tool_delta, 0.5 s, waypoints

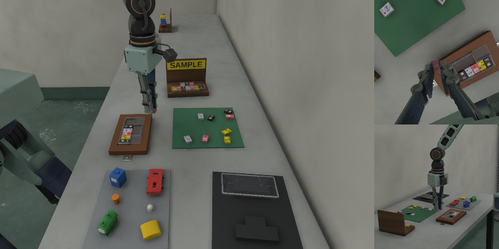R -106 399 630, 1 100 1, -28 1 -96, 15. Camera 1272, 0 60 80, 100 0 0

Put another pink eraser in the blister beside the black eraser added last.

R442539518499499467497
